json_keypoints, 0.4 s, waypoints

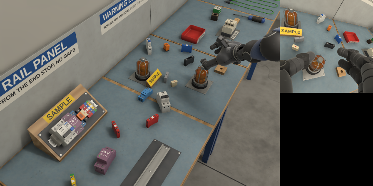R 711 -104 197, 79 -9 -61, 17 -92 36, 53, tips 0 -38 176, 15 35 178, -15 40 179. Base. Camera 53 638 903, 61 -37 -70, -51 -86 0
{"arm": {"points": [616.0, -92.4, 270.1, 704.8, -70.2, 184.4, 716.8, -137.0, 210.4], "thumb": [0.0, -37.8, 176.1], "index": [15.2, 34.5, 177.9], "middle": [-15.2, 40.3, 178.5]}, "base": [0.0, 0.0, 0.000]}

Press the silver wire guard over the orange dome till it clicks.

{"arm": {"points": [587.4, -87.9, 292.6, 675.5, -62.9, 205.4, 688.6, -136.1, 234.1], "thumb": [0.0, -42.3, 176.3], "index": [15.2, 39.9, 178.0], "middle": [-15.2, 41.0, 178.0]}}
